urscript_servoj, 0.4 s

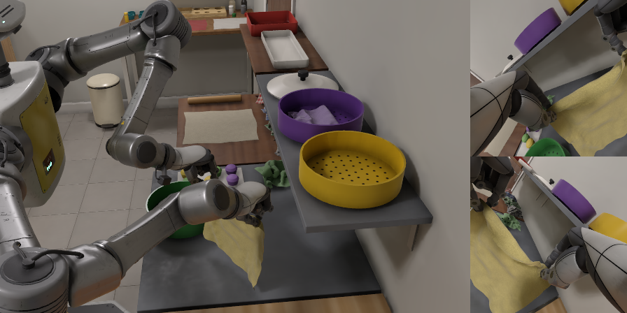R joints 58 80 -68 125 54 -25 30, 627 -221 232, 27 19 -94, 63 71 32, 0, tips 17 43 133, 18 58 134, 7 48 68, -12 47 60. L joints 115 14 -105 122 72 -102 159, 522 -66 230, 27 18 -94, -83 -45 -33, 0, tips 18 -44 133, 18 -60 134, 7 -49 67, -11 -47 60. Torso joints 735. Base. Camera 524 -1027 919, 6 84 -54, 100 -9 -3
servoj([1.0056, 1.3989, -1.1839, 2.1880, 0.9345, -0.4422, 0.5249]) # right
rq_move(255) # right
set_thumb([0.017, 0.043, 0.133]) # right
set_index([0.018, 0.058, 0.134]) # right
set_middle([0.007, 0.048, 0.068]) # right
set_ring([-0.012, 0.047, 0.060]) # right
servoj([2.0113, 0.2481, -1.8321, 2.1305, 1.2618, -1.7743, 2.7703]) # left
rq_move(255) # left
set_thumb([0.018, -0.044, 0.133]) # left
set_index([0.018, -0.060, 0.134]) # left
set_middle([0.007, -0.049, 0.067]) # left
set_ring([-0.011, -0.047, 0.060]) # left
set_torso([0.735])
set_base([0.000, 0.000, 0.0000])

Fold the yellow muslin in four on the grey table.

servoj([1.0012, 1.4120, -1.1659, 2.1983, 0.9281, -0.4400, 0.5483]) # right
set_thumb([0.017, 0.054, 0.129]) # right
set_index([0.020, 0.048, 0.130]) # right
servoj([2.0336, 0.2464, -1.8214, 2.1284, 1.2854, -1.7834, 2.7636]) # left
set_thumb([0.019, -0.055, 0.129]) # left
set_index([0.020, -0.049, 0.130]) # left
set_middle([0.007, -0.048, 0.068]) # left
set_base([0.000, 0.000, -0.0001])
